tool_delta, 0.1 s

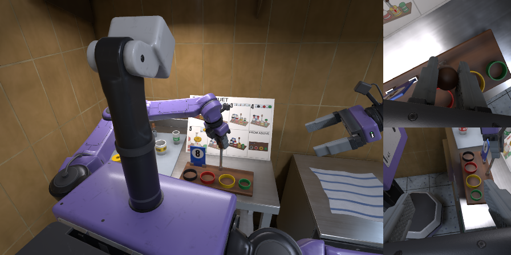R 322 307 476, -81 53 25, 24 -10 97, 94. L 115 491 739, 30 93 23, 60 0 -80, 27. Base. Camera 648, -2 48 87, 100 3 0

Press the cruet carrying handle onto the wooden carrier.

R500499500 L500500501500500500513 B500500500
